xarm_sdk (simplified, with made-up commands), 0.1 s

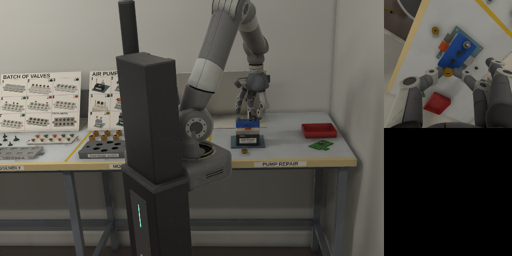R 490 175 942, 0 0 -100, 12 99 0, 18, tips 0 -22 175, 30 95 176, 0 20 177, -30 95 176. Base. Camera -695 -1168 1521, 51 79 -33, 83 -56 -5
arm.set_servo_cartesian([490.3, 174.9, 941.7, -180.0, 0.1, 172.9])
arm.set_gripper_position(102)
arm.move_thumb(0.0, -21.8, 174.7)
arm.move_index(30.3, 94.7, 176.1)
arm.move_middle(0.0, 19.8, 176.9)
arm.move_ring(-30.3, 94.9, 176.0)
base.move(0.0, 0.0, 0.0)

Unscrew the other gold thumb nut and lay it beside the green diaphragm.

arm.set_servo_cartesian([489.4, 174.5, 942.0, -179.9, -0.2, 198.4])
arm.set_gripper_position(19)
arm.move_thumb(0.0, 8.0, 159.5)
arm.move_index(30.3, 95.3, 176.1)
arm.move_middle(0.0, -26.2, 149.8)
arm.move_ring(-30.3, 94.5, 176.2)
base.move(0.2, 0.0, 0.0)
